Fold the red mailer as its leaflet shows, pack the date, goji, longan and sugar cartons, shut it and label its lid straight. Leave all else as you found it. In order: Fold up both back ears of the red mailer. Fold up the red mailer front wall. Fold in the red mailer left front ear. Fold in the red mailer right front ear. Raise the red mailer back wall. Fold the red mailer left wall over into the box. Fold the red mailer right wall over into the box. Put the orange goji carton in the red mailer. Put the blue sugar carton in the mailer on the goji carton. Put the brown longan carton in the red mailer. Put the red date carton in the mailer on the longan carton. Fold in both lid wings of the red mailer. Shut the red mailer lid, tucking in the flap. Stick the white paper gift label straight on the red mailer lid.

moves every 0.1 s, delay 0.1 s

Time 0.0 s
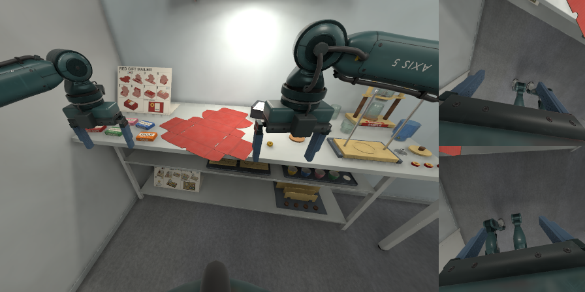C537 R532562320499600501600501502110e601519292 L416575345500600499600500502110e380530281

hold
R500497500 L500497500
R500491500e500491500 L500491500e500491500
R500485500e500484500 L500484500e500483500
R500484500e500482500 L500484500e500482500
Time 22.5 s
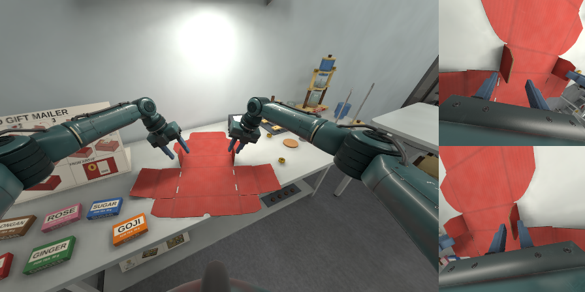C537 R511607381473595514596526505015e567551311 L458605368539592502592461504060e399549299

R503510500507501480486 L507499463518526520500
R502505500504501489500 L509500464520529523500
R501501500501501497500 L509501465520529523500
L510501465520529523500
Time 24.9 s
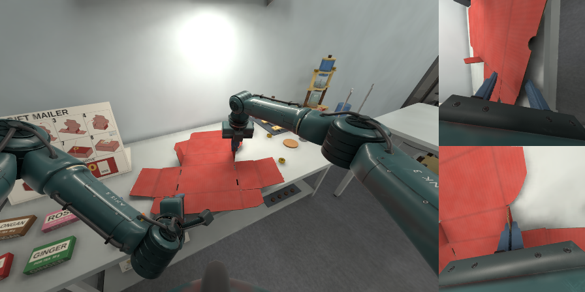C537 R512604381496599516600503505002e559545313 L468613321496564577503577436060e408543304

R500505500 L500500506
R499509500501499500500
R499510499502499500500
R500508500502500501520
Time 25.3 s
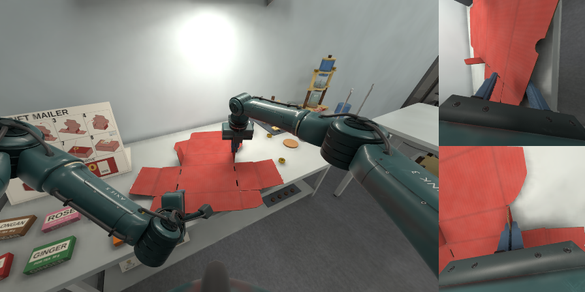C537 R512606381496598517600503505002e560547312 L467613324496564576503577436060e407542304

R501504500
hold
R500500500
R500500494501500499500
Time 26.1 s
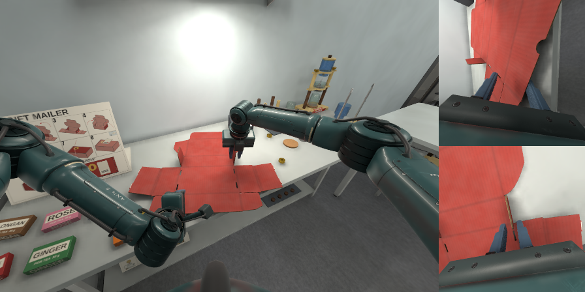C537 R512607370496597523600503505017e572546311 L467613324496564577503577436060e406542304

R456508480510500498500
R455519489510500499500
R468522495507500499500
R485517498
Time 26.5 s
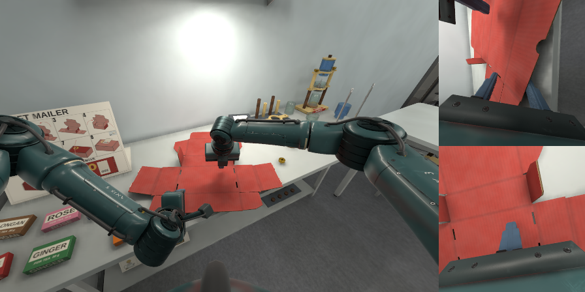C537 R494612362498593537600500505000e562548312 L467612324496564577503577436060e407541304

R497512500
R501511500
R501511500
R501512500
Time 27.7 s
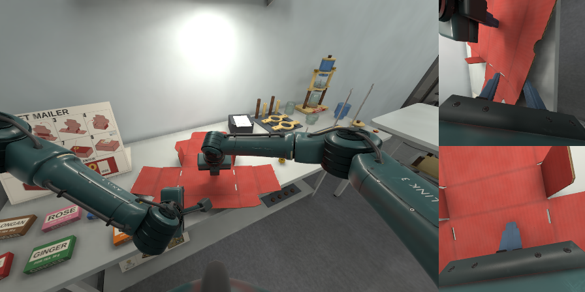C537 R492618363498592539600500505000e560552313 L467609327496573568503568427046e401533300

L499484528486501490489
L499491531492500487500e480494485
L499497534498500487497
L498506534501500489500
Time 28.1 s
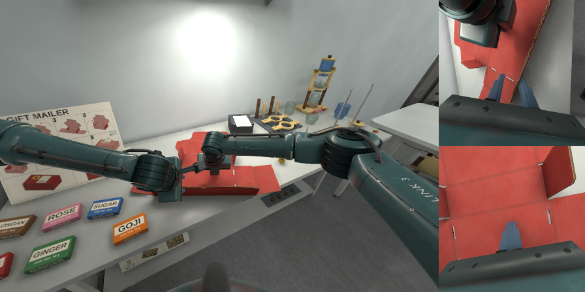C537 R491618363498592539600501505000e560552312 L466604337507583555510554416032e394529295

L498513531501500491500
L499515524501500495500
L499515516
L499515511
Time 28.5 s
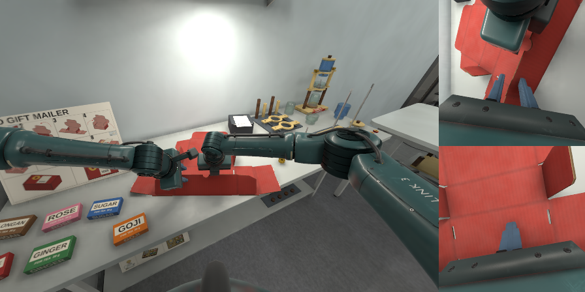C537 R491618363498592539600501505000e560552313 L466609350518582555517553417030e392535294

L499518510
L499523510
L498527509
L498525508
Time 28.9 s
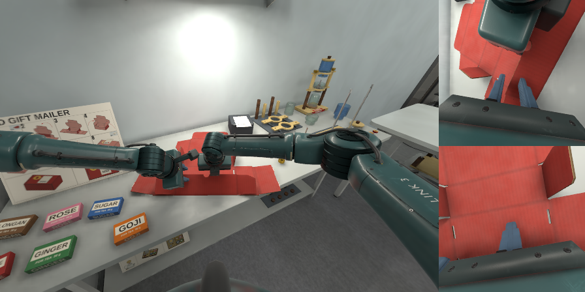C537 R492618364498592540600501505000e560552313 L466611352518581556517553417029e392537296

L498524507
hold
hold
hold
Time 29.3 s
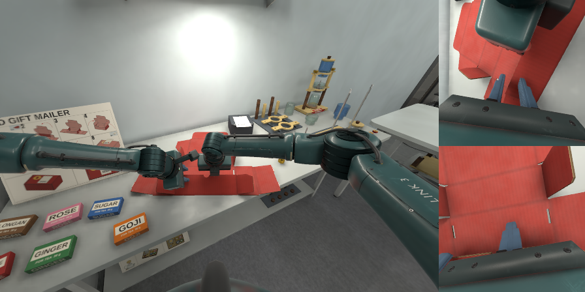C537 R491618364498592540600501505000e560552313 L466612353518581556517553417029e392538296

L499517504
L499507501
L499501499e501496500
Re499501500 L499495497
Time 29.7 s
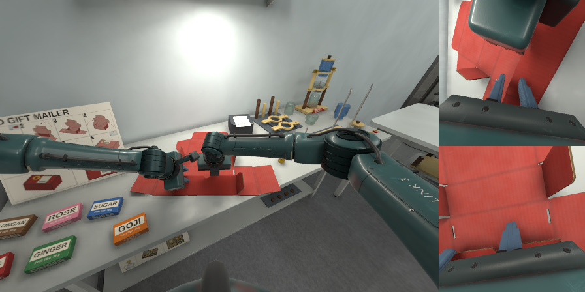C537 R491618363498592539600501505000e560552313 L466613353518581556517553417029e393538296

L499490493
L500486488
L501484483500500501503
L501486479499500505500
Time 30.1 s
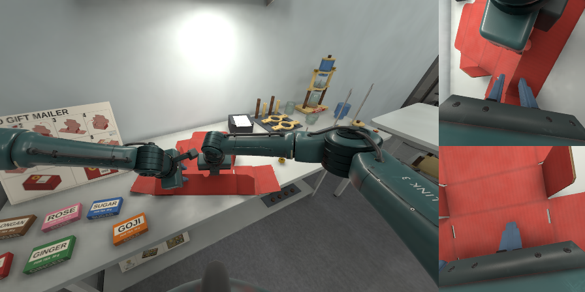C537 R492618363498592539600500505000e560551313 L466607348517581556517553417030e391533293

L501489476499500508511
L502495474499500510500
L500497473499500510500
L491487470498500505500e494486492
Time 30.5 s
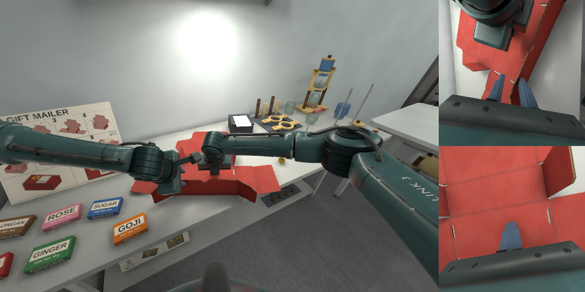C537 R492618363498592539600500505000e560551313 L466603339509583555511554417030e393530294

L481477466496501499494e474483474
L471483463493502496500
L467497463491502495500
L473518471491502495500
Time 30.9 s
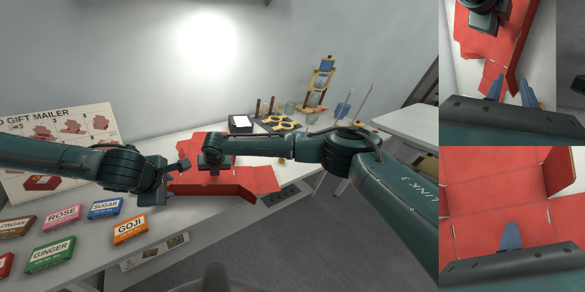C537 R491618363498592539600500505000e560551313 L457596322509587549509548413030e379526279

L482537481492503495500
L493549493493502495500
L500549502495501496500e504520509
L501532503497501498500
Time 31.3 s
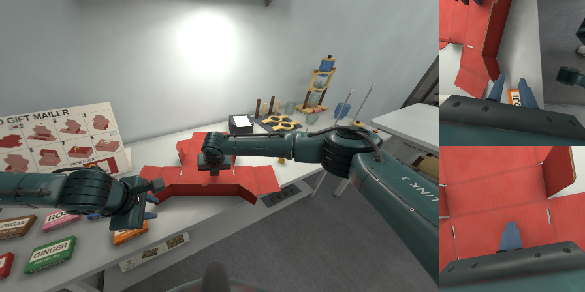C537 R492618363498592539600500505000e560551313 L451609315517590539510538408030e373535274

L501511502
L500501501
hold
L499500503
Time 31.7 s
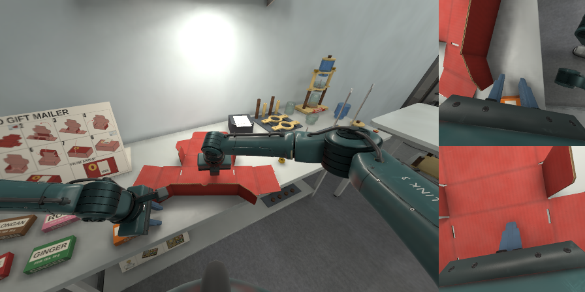C537 R492618363498592539600500505000e560551313 L451617316519591537509536407030e375537276

L493500512501502500500e495505493
L487501521503503501500e493509490
L485502525503502500500e496503493
L488501527501501500508e499498499
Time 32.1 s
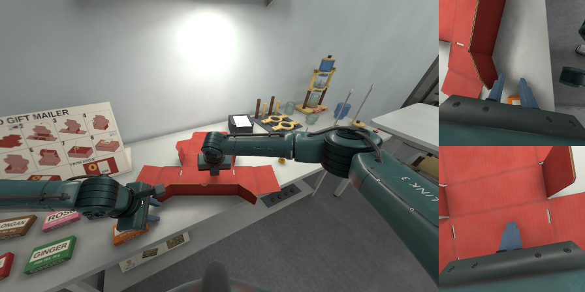C537 R492618363498592539600500505000e560551313 L448617320519590538507538408030e373539274

L493500529e504497507
L500499529500500500518e508496513
L508499526498500500500e514495520
L514498524496501500505e517494523
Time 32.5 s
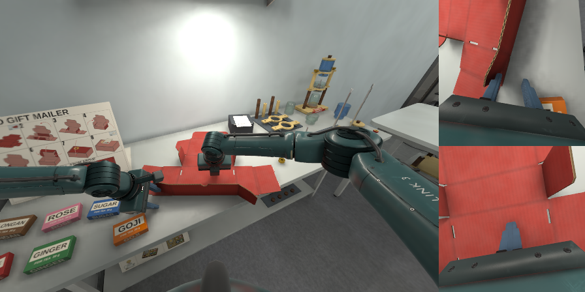C537 R492618363498592539600500505000e560551313 L445617333520590538506538408049e376537278

L520498520493502500500e523493527
L524495514489502500495
L527494508487502500500
L528494503487503500489
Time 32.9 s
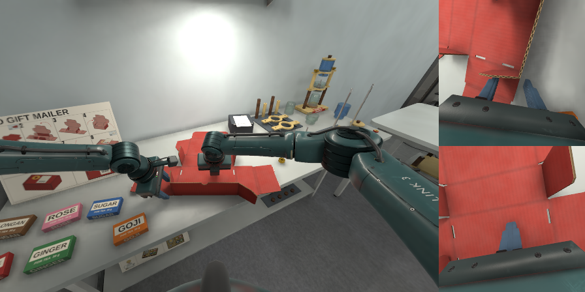C537 R492618363498592539600500505000e560551313 L454615341520594526503526403046e387534290

L524495498491502500500
L521495496498501499484
L515498494
L512500495501500500490
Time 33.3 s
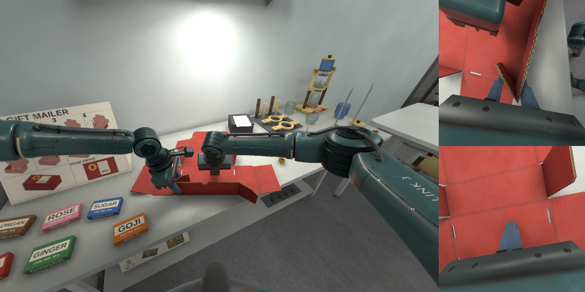C537 R492618363498592539600500505000e560551313 L464613339520597515501515401024e393533295

L507501496500500500490
L503501497500500500481
hold
hold
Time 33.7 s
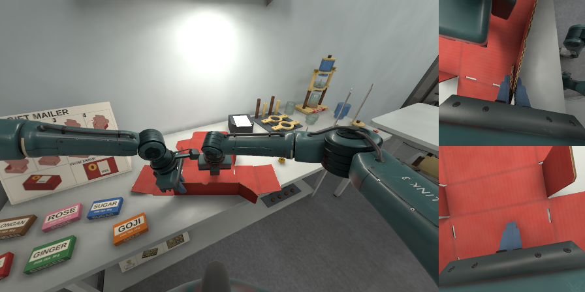C537 R492618363498592539600500505000e560551313 L466613337520597515501515401008e394533296

hold
L500500503501500499528
L497500505
L494500508501500499535
L490502507500500500500
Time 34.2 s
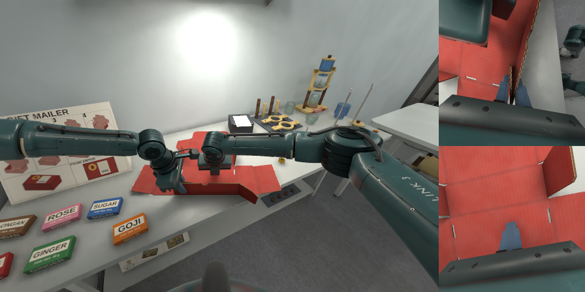C537 R492618363498592539600500505000e560551313 L466613338521597516501516401022e393533295

L489502506500500500522
L489501505e495499496
L490501504e497497497
L489501503
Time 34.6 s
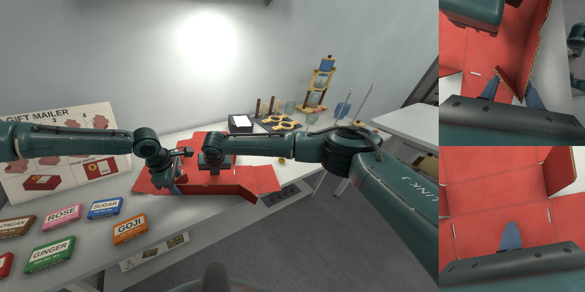C537 R492618363498592539600500505000e560551313 L462613340521597516501516401048e391534294

L488501502
L489501502
L489501501
L489501501
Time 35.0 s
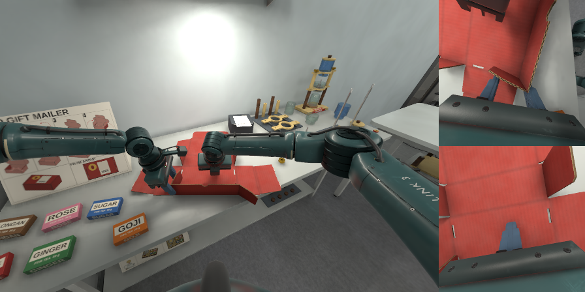C537 R492618363498592539600500505000e560551313 L456613341521596516501516401048e388534291

R501506497498499500530 L490497501500500500460
R503485494499495499500 L491478503500499500460
R505461490500490497500 L495459505500496500460
R509445487502481494500e521465498 L503460508500483497460e502480497
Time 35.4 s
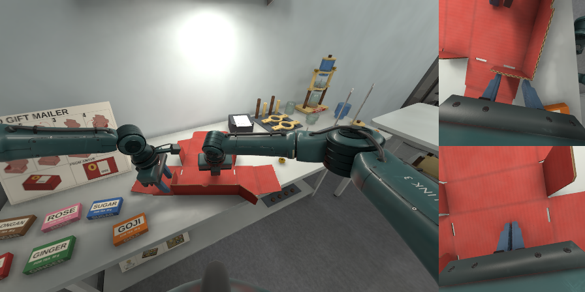C537 R493613361497592539600499510013e564546312 L452606342521596516503516401035e385530287

R513449479503472491500 L512475512500470495500
R522467468503467490500 L520490516500463494500
R529484457503466490500 L525500518500461493500
R532495452504467490500e546488482 L527504518500462493500
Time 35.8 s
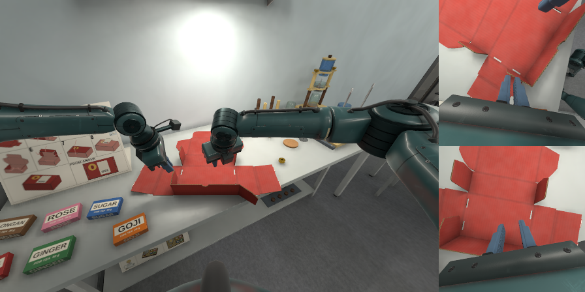C537 R500595350492591541586485549030e580535308 L458597347518595525547514413000e391525292

R533498451504467490500e546488478 L527505518500462493500
R534500450503467490500 L526505518501461493500
R533504451503467490500 L525506517501461493500e535497519
R526518459503466490500 L523511516500462493500
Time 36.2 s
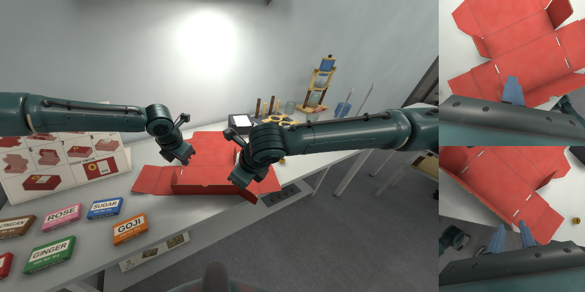C537 R513593331486590542554472579030e594532300 L469599355511594534584509447000e401525298

R519534470503468490500 L519518516500464493500
R509549485502476492500 L513531514500473495500
R500552498502486496500 L506540511501484497500
R498535502501493498500e493516506 L501535506
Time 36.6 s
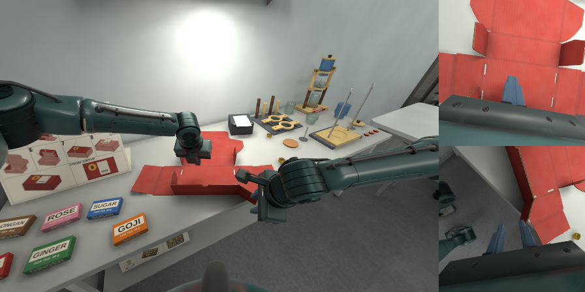C537 R521610319480590539508462592030e604541295 L477610362500593537600501497000e417532307

R499512501 L500523502500498499500
L500517500e504508502
L500517500e505506502
L499510500e502504501
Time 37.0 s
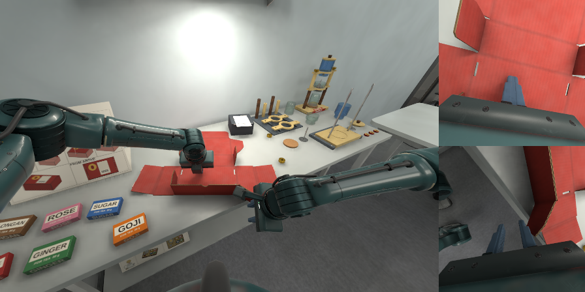C537 R520616319479590539504461592030e603542295 L477619363500593537600500501000e419536308

L499510499
R500501501
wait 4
R500501502
hold
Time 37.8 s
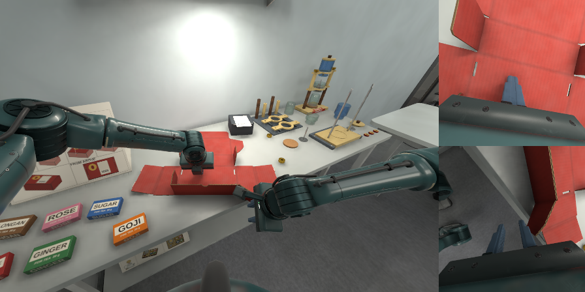C537 R520616319479590539504461592030e603542296 L477620363500592538600500501000e419536308

hold
R500500501
hold
R503500505502500500500
R508501513507499500500
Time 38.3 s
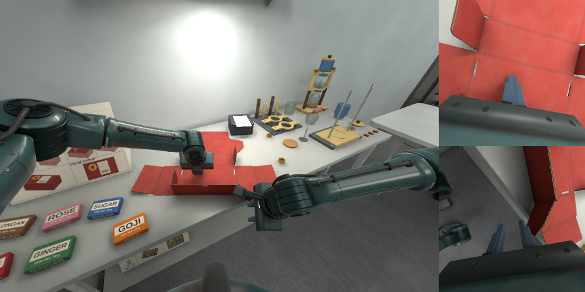C537 R521615320479589540504460592030e603542295 L478620363500592538600500501000e419536308

R511502520508498500500
R512502525
R509501528501500500509
R504500529
